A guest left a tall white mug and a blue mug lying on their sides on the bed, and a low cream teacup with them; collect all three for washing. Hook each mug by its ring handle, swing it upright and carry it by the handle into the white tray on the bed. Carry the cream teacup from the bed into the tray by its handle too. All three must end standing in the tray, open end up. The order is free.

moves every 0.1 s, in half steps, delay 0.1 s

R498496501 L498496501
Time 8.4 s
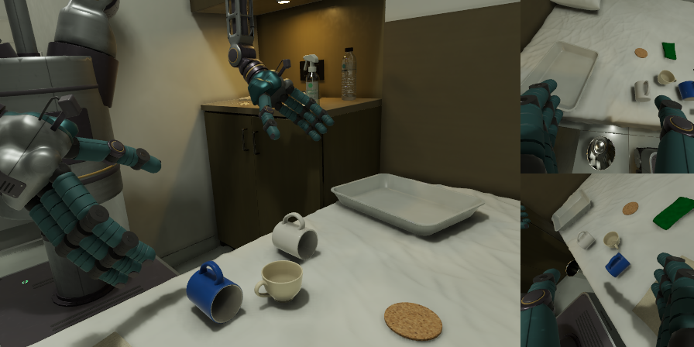C516 R445554394567566534505542409202t500381732i537616735m500616735r463616735e338396366 L528548524547567443431489429201t500620732i537383734m500383734r463383734e479379583

Li500497499r500497499
Li500483493r500483493
R497498499 L497496499i500472487r500472487
Li500463478r500463478
hold
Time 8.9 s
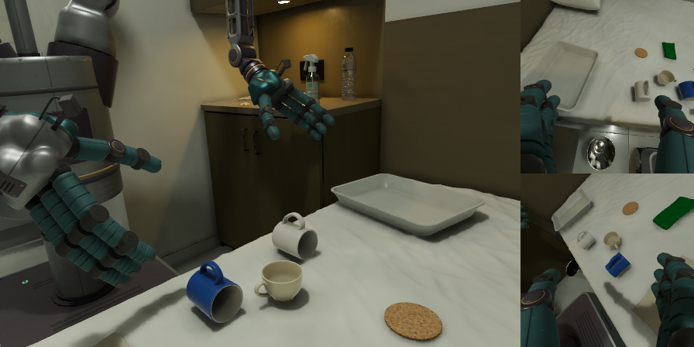C516 R445554394566566534505542409202t500381732i537616735m500616735r463616735e338395366 L528548525547567443431489429201t500620732i537368728m500383734r463368728e479379583

Li500480484r500480484
Lr500486490
Lr500484487
Lt500499500m500501500r500482486
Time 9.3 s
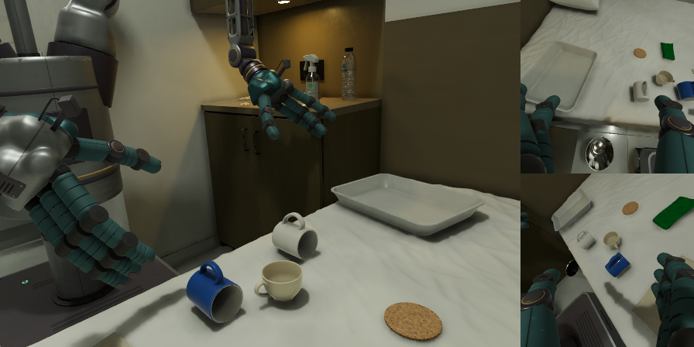C516 R445554394566566534505542409202t500381732i537616735m500616735r463616735e338395366 L528548523547567442430488429201t500620732i537338708m500383734r463349717e479380583

R492494498 L500496504504502500500t500494500m500506500r500486489
R482492494 L498500497507504500500t500488500m500512500r500488490
R465488484 L496502482510512501500t500489500m500512500
R444484473 L493506465514520503500t500490500m500511500
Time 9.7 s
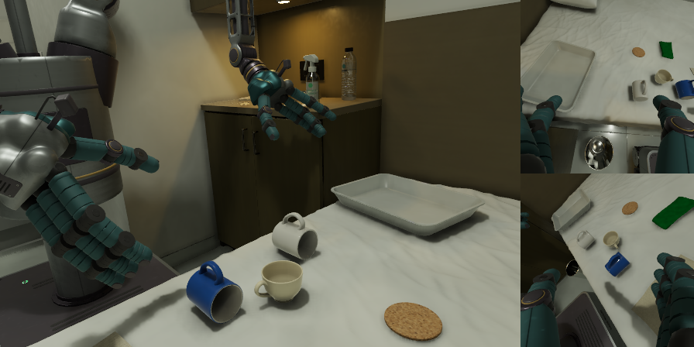C516 R444553393566566534505542409202t500381732i537616735m500616735r463616735e337395366 L527549522545568442429487430195t500614732i537336706m500390735r463345714e480379582

R431480467 L485510448518526506500t500493500m500511500
R429478464 L481512439522528505500t500494500m500511500
R441482473 L480512437523528503500t500494500m500511500
R461488482 L479514435524528502500t500493499m500511500
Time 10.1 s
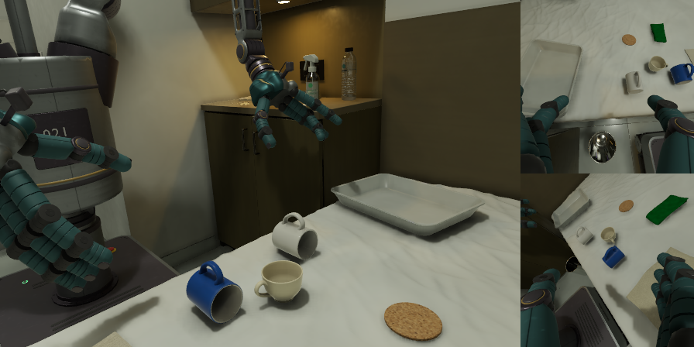C516 R431550387567566533505541409202t500381732i537616735m500616735r463616735e329389367 L524552513533575443419492443170t500603733i537336706m500405735r463336706e481377575

R479494492 L478514436525528499500t500492499m500511500
L479514435526528496500t500492499m500511500
L478512441525526494500t500492500m500512500
L479510443522522494500t500491500m500512500
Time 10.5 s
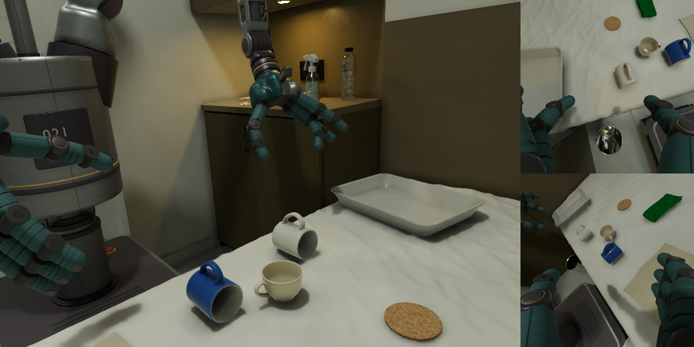C516 R426549384567566534505542409202t500381732i537616735m500616735r463616735e326387367 L521556501523583450409500458150t500595732i537336706m500416735r463336706e484375561

L478510445521520492500t500491500m500512500e508492397
L479512443522522489500t500490500m500512500e505496389
L478514441522524489500t500490500m500512500e501498378
L478516436522524489500t500490500m500512500e493500366
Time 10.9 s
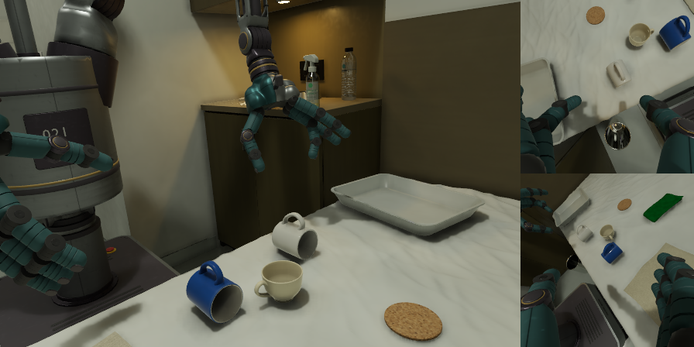C516 R426549384567566534505542409202t500381732i537616735m500616735r463616735e326387367 L516560489520589459404510476127t500586732i537336706m500431735r463336706e486373542

L479516435522522489500t500490500m500512500e485502359
L476516433523522488500t500490500m500512500e476504353
L476516430523524488500t500490500m500510500e466506348
L474518427524526490500t500489500m500505500e456510344
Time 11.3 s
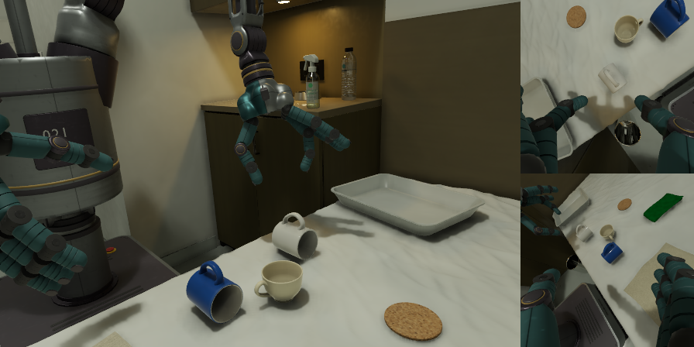C516 R426549384567566534505542409202t500381732i537616735m500616735r463616735e326387367 L511565475520593470402520498098t500573732i537336706m500447735r463336706e484374517

L472520423525528492500t500488500m500504500e446516343
L473520421525528492500t500488500m500502500e434518339
L473520421525526494500t500488500e421524340
R498496501 L473520421525526494500t500494500
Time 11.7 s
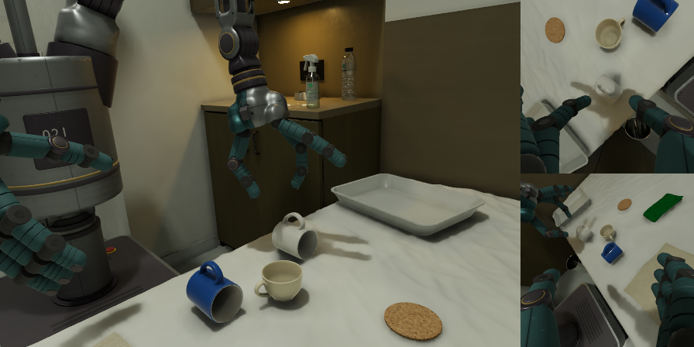C516 R426549384567566534505542409202t500381732i537616735m500616735r463616735e326387367 L506570459519596481405523522079t500561732i537336706m500453735r463336706e474376489

L474520422526528496500t500496499i500502502m500509498r500503503
L475520424526528496500t500498500i500499500m500501500r500500501
L476522426525528494500t500495500i500499500m500499500
L474522427525528494500t500498500i500500501m500499500
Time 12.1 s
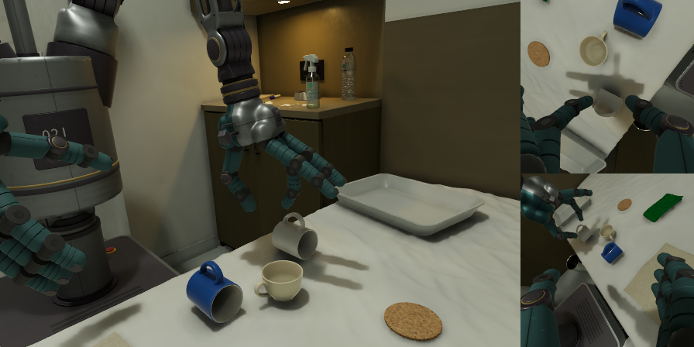C516 R426549384567566534505542409202t500381732i537616735m500616735r463616735e326387367 L501575443517598494413518545067t500554732i537336707m500458734r463337708e458382462

L472520428524528493500t500493499i500506505m500509498r500506505
L473520430523528491500t500498500i500501501m500498500r500500499
L473522430522528489500i500497497r500499499
L473522430519528486500i500494494
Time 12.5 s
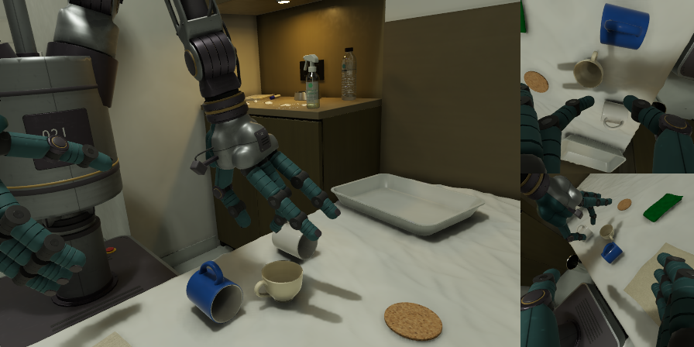C516 R426549384567566534505542409202t500381732i537616735m500616735r463616735e326387367 L495580428520598508425510565060t500549731i537342712m500460733r463340710e440392443

L472522431516530483500i500496496
L472522435513528483500i500495495
L475520440510526482500i500496496
L481516453507522484500i500496496
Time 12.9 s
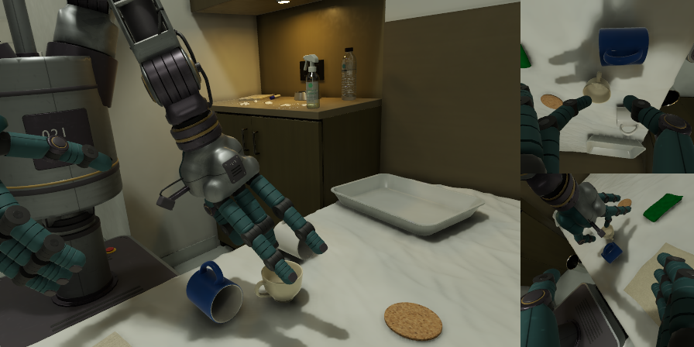C516 R425549384567566534505542409202t500381732i537616735m500616735r463616735e326387367 L490585414531594516440506580067t500550732i537340711m500454734r463336707e419404429

L487510471502516487500i500496496
L494504487i500496496
Li500496496
hold
